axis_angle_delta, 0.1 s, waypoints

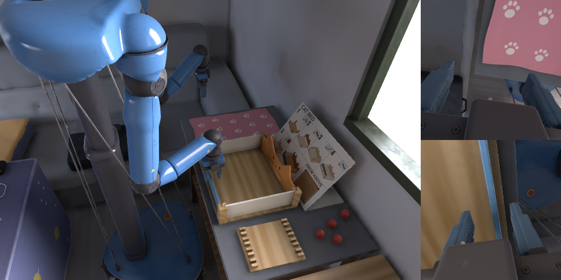R 300 -90 85, 0 0 -100, -100 -2 0, 50. L 378 427 202, 0 0 -100, 0 -100 0, 94. Base. Camera 67 -931 1082, 19 72 -67, 97 -26 0

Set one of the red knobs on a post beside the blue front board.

right position: 1.4 -1.1 2.1; rotation: 0.38 0.13 -0.92 1.4; gripper: 5.0
left position: 0.1 0.0 0.1
base: 0.0 0.0 0.0
